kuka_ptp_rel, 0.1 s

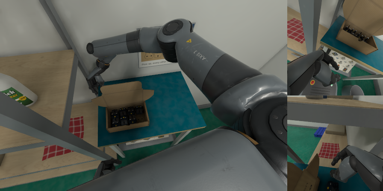R joints 85 22 -97 57 140 -54 -26, 561 65 939, -51 2 -86, 37 91 -19, 4, tips 16 32 123, 25 61 125, 6 44 75, -13 40 67. L joints -58 27 -33 131 22 -29 51, 189 68 819, -6 -83 -55, -85 -24 47, 4, tips 17 -32 123, 25 -61 125, 6 -44 75, -13 -40 67. Torso joints 749. Base. Head -21 57. Camera 115 -24 1490, 51 -19 -84, -35 -94 0

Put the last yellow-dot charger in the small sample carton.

R: PTP_REL {A1 -0.79, A2 0.47, A3 -0.25, A4 0.15, A5 -0.20, A6 1.02, A7 0.25}
R: GRIP(3.9)
L: GRIP(4.4)
